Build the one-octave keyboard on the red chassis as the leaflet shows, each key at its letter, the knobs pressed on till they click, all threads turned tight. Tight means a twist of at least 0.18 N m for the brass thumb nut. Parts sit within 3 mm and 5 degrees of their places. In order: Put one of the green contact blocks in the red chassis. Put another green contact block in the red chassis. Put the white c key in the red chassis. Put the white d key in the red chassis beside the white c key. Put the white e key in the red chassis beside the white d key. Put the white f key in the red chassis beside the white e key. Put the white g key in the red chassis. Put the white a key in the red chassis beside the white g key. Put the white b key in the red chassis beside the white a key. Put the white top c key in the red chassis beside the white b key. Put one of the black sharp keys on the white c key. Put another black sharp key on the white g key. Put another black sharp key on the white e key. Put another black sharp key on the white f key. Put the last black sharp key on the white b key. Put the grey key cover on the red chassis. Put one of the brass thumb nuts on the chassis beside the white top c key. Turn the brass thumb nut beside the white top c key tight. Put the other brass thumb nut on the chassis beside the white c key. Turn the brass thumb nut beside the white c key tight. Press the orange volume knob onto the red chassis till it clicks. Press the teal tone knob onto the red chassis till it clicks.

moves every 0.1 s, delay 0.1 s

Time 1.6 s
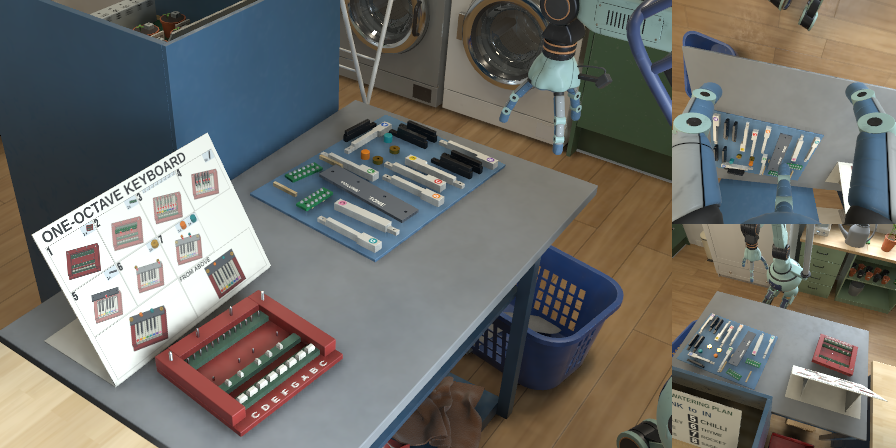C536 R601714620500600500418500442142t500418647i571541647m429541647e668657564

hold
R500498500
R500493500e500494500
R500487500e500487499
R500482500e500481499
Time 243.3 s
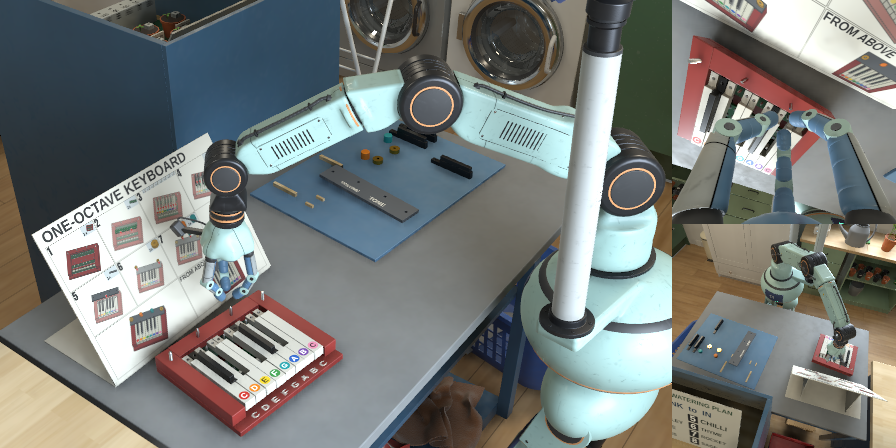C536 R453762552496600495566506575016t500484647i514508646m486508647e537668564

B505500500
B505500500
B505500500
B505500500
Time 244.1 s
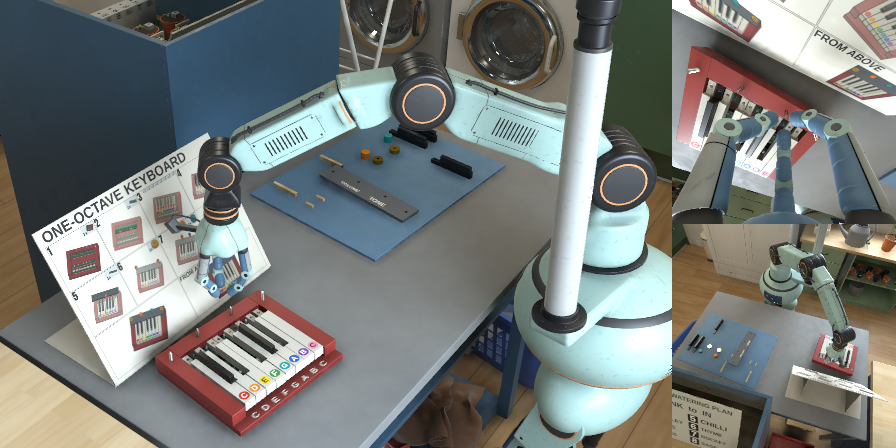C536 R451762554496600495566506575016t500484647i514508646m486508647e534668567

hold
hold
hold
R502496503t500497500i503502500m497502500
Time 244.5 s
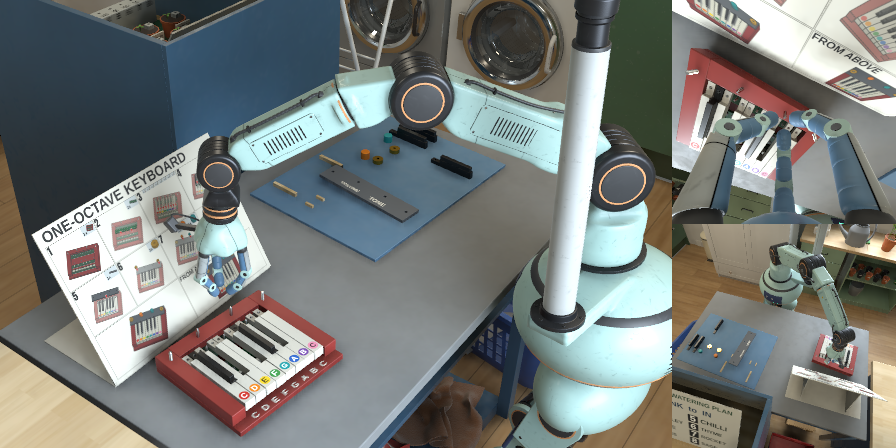C536 R451762555496600495566506575016t500484647i514508646m486508647e534668567

R505493509
R512493521
R519495533i501501500
R525496544
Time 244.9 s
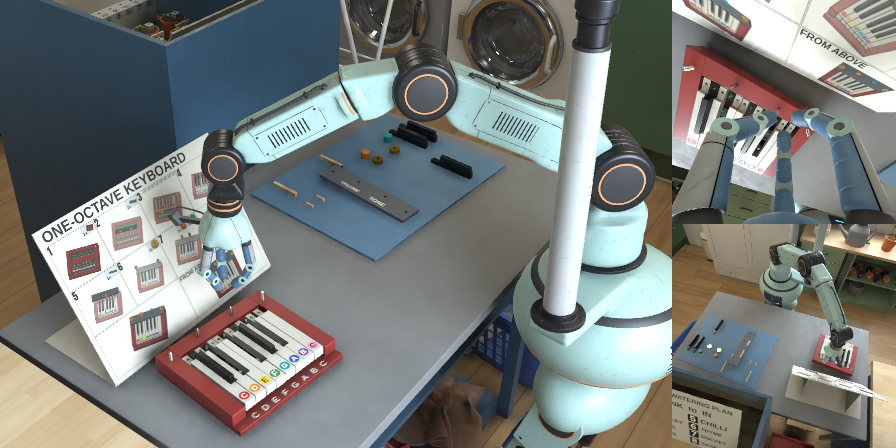C536 R454760561496600495566507575022t500481647i517509646m484509647e538660572

R528499551501500499500
R530500553
R530500553
R530500553
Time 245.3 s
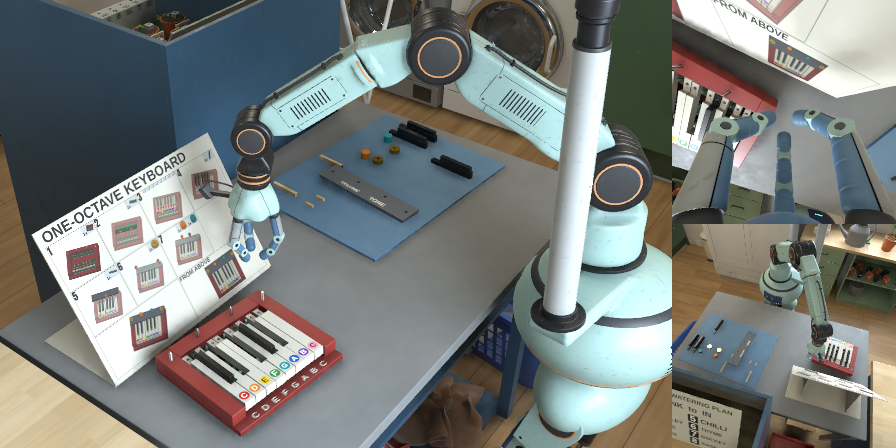C536 R466759583496600495566506575022t500481647i517510646m483510647e545650583

R529500553501499499500
R529500553
R530500553
R530500552501500499500
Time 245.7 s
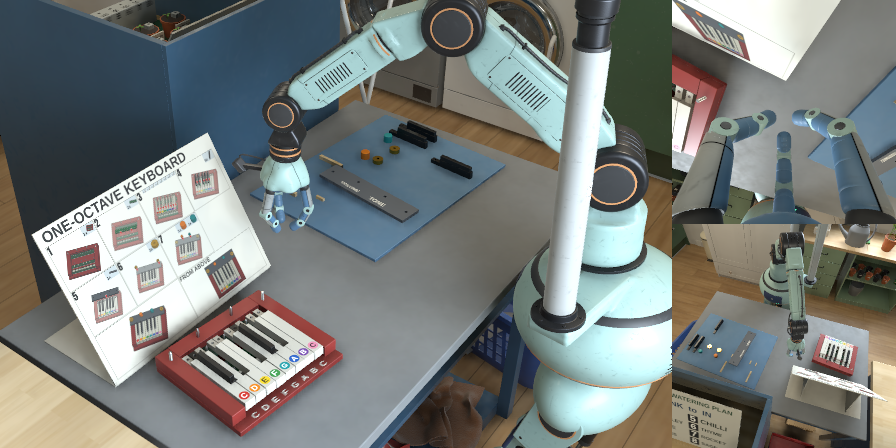C536 R479759606496600496566506575022t500481647i517510646m483510647e552645594

R530500553
R530500554
R530500554501500499500
R530500554
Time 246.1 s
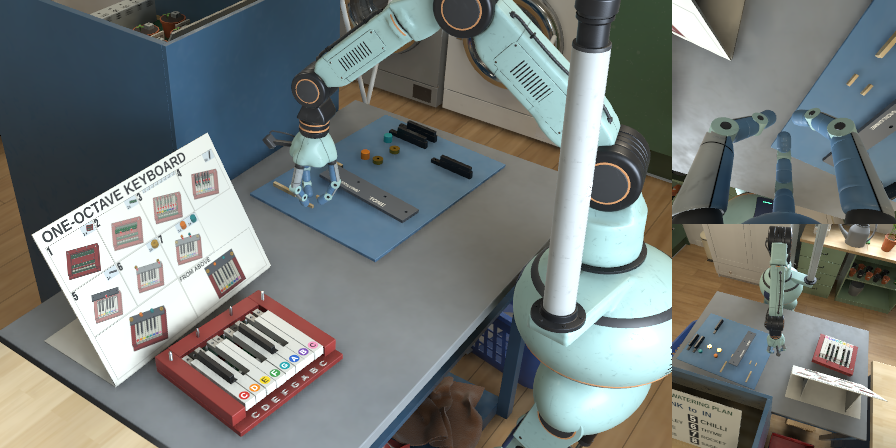C536 R493759629497600496566505575022t500481647i517510646m483510647e558643605

R529500553
R529500552501500499500
R529500552
R530500553
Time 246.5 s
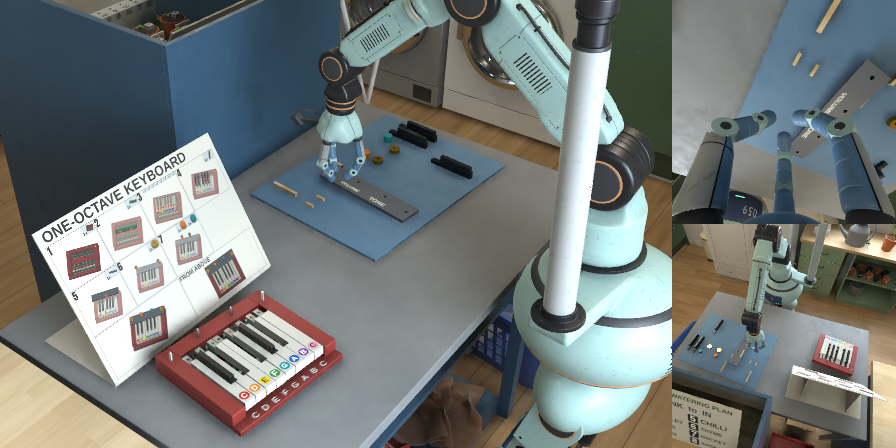C536 R505759652498600497566504575022t500481647i517510646m483510647e564644615

R530500553501499499500
R530500554
R530500554
R530500553
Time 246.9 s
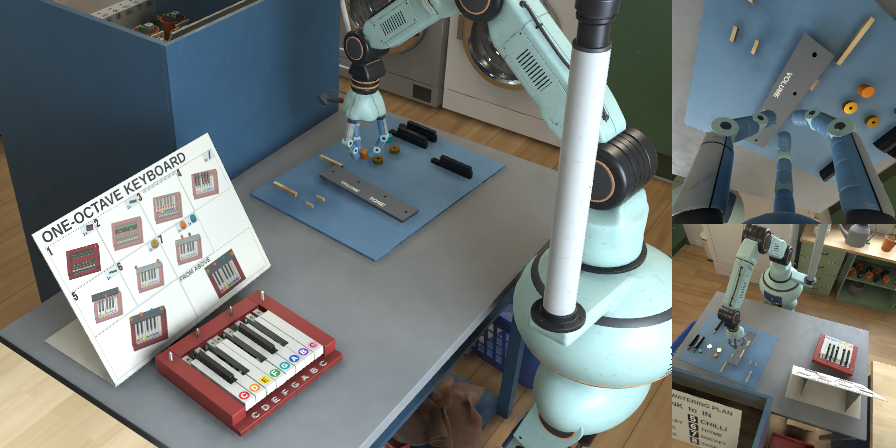C536 R518759675498600497565503576022t500481647i517510646m483510647e570648626

R530500554502500499500
R529500553
R529500553
R530502553
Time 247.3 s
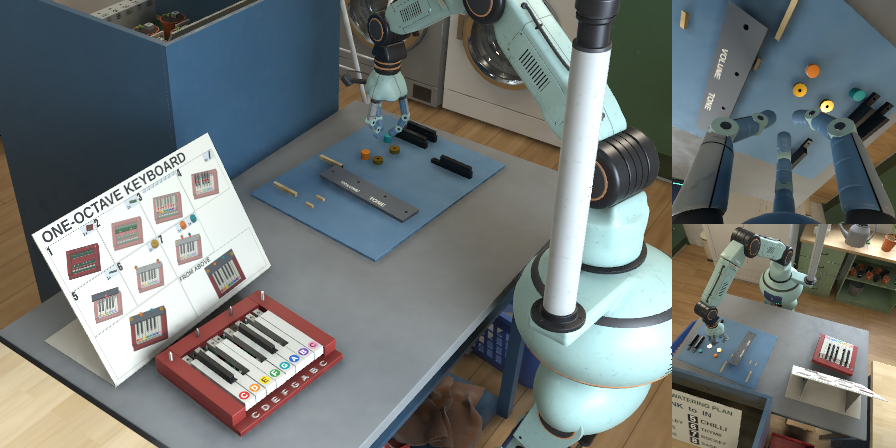C536 R531759699499600498565502576022t500481647i517510646m483510647e576655638

R530505553
R528513551
R524522544
R517528531502500499500
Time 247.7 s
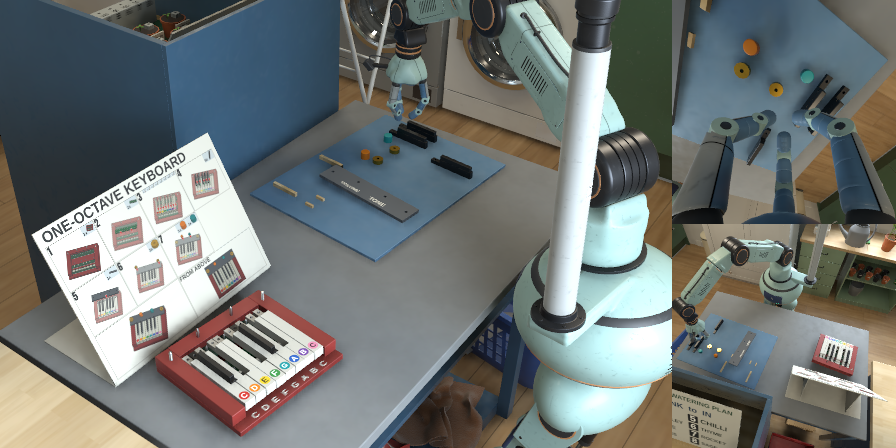C536 R544763721499600498565502576022t500481647i517510646m483510647e581671650

R510529518
R504521508501500500500
R501511502
R499504500
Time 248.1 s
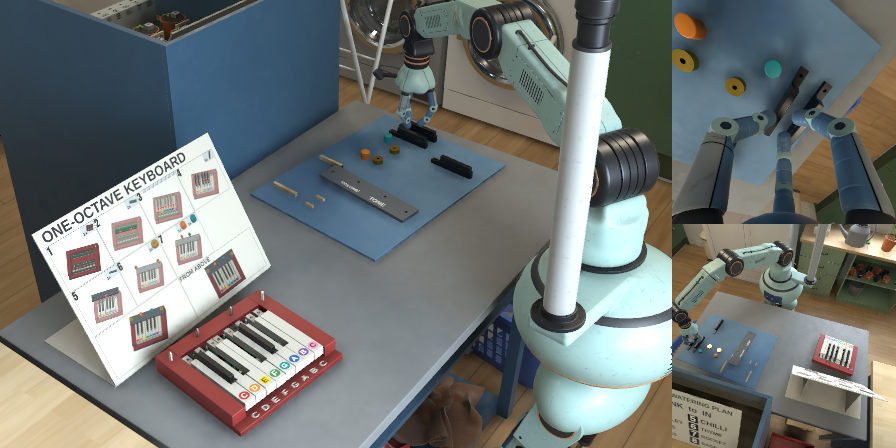C536 R548773728500600499565501576022t500481647i517510646m483510647e582680654

hold
hold
R500500500
hold
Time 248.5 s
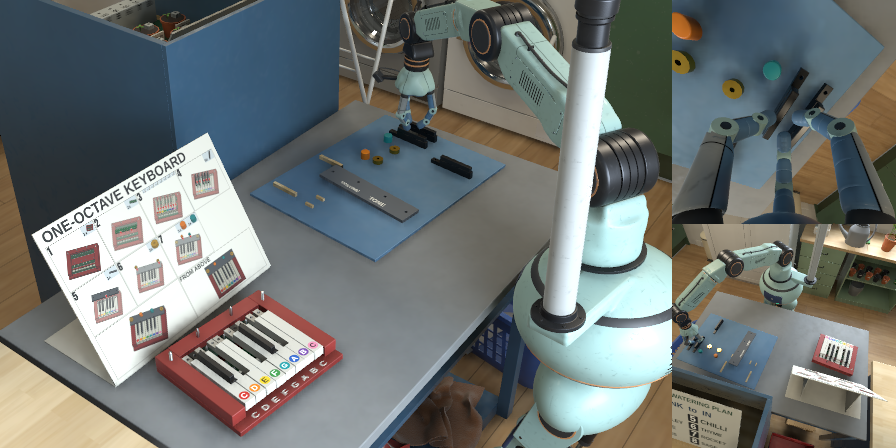C536 R548774728499600499565501576022t500481647i517510646m483510647e582680654

R501502501
R501504501
R500505501
R500505500
R500506500
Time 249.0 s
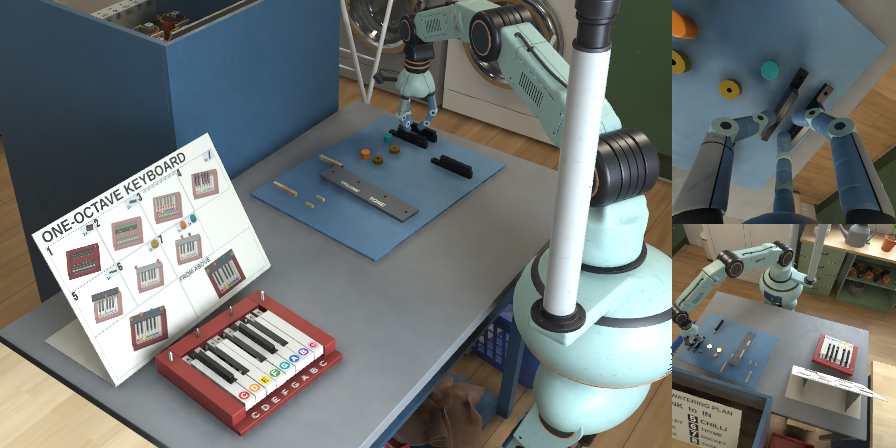C536 R548776728499600499565501576022t500481647i517510646m483510647e582682654

R500506500
hold
hold
Rt500505500i496498500m504497500
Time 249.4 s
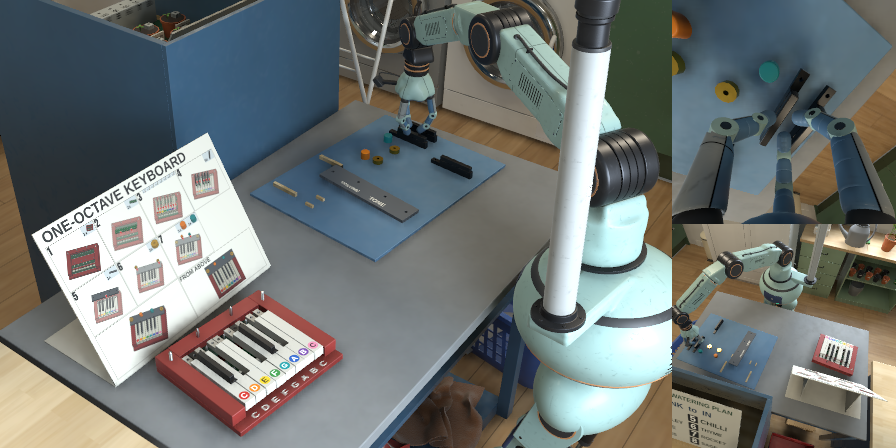C536 R548777728499600499565501576022t500481647i517510646m483510647e582682655

hold
Rt500505500i496498500m505497500
Rt500505500i496497500m505498500
Rt500500499i496497500m505497500
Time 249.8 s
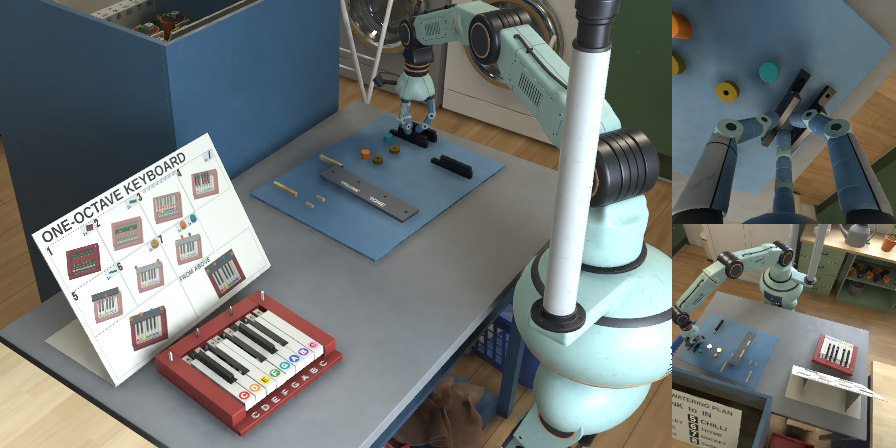C536 R548777728499600500565501576013t500486647i513508647m487507647e582682654

Rt500499500i496497500m505497500
Ri495497499m506496499
R500501500i495497500m506496499
Ri495497500
